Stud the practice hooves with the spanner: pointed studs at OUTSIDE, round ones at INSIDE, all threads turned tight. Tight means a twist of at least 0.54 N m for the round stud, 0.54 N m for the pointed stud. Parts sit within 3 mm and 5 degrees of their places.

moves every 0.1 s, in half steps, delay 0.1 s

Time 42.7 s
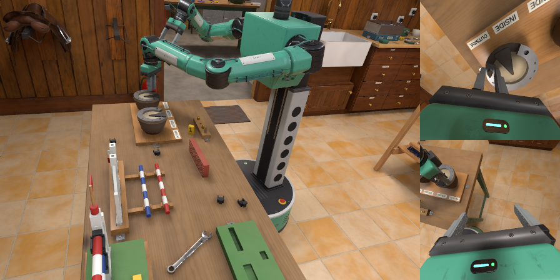C533 R447612652455582464438500578110e507614743 L440650579501600500459500409020e516602525

hold
hold
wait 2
L502498498500548500500
L502498498500594500500
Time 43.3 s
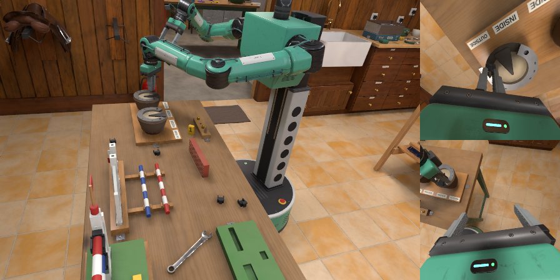C533 R448612652455582464438500578110e507614743 L440650579501600500454500411012e516602525

L502498498500606500500e498486502
L504498498500608500500
L504498500500608500500
L504498500502608500500
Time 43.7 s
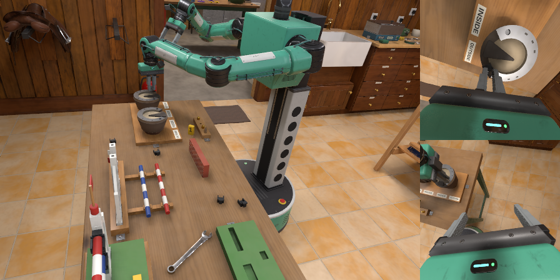C533 R447612652455582464438500578110e507614743 L440650579501600500407501463012e515600524

L504498500502610500500e498488502
L504498500500606500500
L506498501500584500500
L506498501500564500500
